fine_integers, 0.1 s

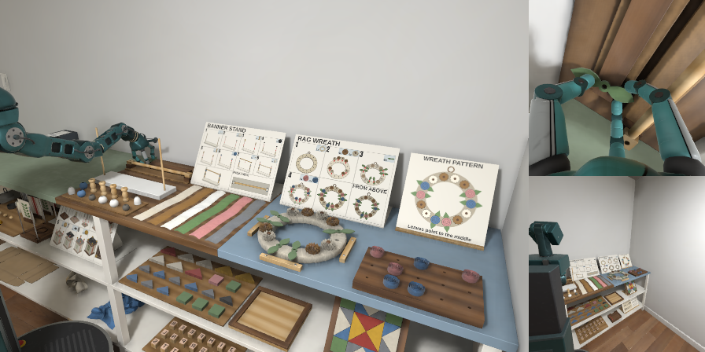R 625 444 891, 26 13 -96, -85 -43 -29, 45, tips 0 -46 153, 20 11 156, -20 11 156. Base. Camera 185 -1389 1535, 50 78 -38, 84 -54 0
62529,44442,89055,-24515,15108,-2287,4480,0,-4622,15262,1986,1147,15569,-1986,1147,15563,0,0,0

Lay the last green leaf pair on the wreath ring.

62534,44455,90289,-24515,15110,-2288,3033,0,-4533,15236,1693,979,15490,-1699,983,15489,-1,0,5
